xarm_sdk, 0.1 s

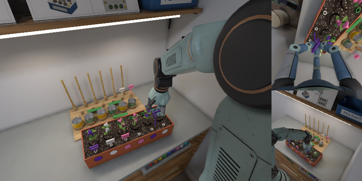R 374 -122 1092, 6 -1 -100, 99 -10 6, 3, tips 0 -15 146, 6 3 146, -6 3 146. Base. Camera 45 169 1574, 68 -37 -63, -48 -88 0
arm.set_servo_cartesian([373.5, -122.5, 1091.7, 176.7, 0.0, 84.3])
arm.set_gripper_position(15)
arm.move_thumb(0.0, -14.5, 146.4)
arm.move_index(6.1, 3.3, 145.7)
arm.move_middle(-5.5, 3.2, 145.8)
base.move(0.0, 0.0, 0.0)

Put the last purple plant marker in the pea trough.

arm.set_servo_cartesian([374.1, -119.4, 1090.3, 176.6, 0.0, 84.4])
arm.set_gripper_position(0)
arm.move_thumb(0.0, -6.1, 142.3)
arm.move_index(-3.0, -2.0, 139.8)
arm.move_middle(3.8, -2.2, 140.1)
base.move(0.0, 0.3, 0.0)
